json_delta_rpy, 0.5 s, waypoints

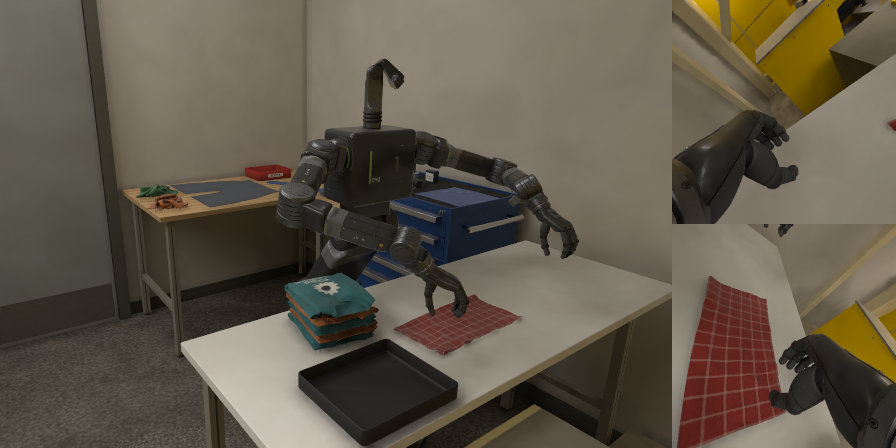R 527 -181 890, 3 6 -100, 51 85 6, 44, tips 15 17 124, 21 76 126, 4 76 125, -13 77 122, -28 79 109. L 546 294 959, 15 1 -99, -99 -1 -15, 39, tips 14 -20 125, 21 -74 125, 4 -74 125, -12 -74 121, -28 -77 109. Base. Camera 1322 -1121 1482, -77 57 -29, 59 81 2

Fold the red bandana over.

{"right": {"position": {"x": -29.0, "y": -35.6, "z": -45.5}, "rotation": {"roll": -1.3, "pitch": 0.5, "yaw": 29.2}, "thumb": {"thumb_x": 0.1, "thumb_y": 0.1, "thumb_z": 0.0}, "index": {"index_x": -0.1, "index_y": -0.7, "index_z": 0.0}, "middle": {"middle_x": 0.0, "middle_y": 0.1, "middle_z": 0.0}, "ring": {"ring_x": 0.0, "ring_y": 0.2, "ring_z": 0.0}, "little": {"little_x": 0.0, "little_y": -0.2, "little_z": 0.0}}, "left": {"position": {"x": -30.5, "y": 17.5, "z": 23.6}, "rotation": {"roll": -0.1, "pitch": -1.1, "yaw": 0.1}, "thumb": {"thumb_x": 0.1, "thumb_y": 0.3, "thumb_z": 0.0}, "index": {"index_x": 0.0, "index_y": 0.5, "index_z": 0.0}, "middle": {"middle_x": 0.1, "middle_y": 0.8, "middle_z": -0.1}, "little": {"little_x": 0.0, "little_y": -0.2, "little_z": 0.0}}, "base": {"forward": 0.0, "left": -0.1, "turn_left": 0.0}}
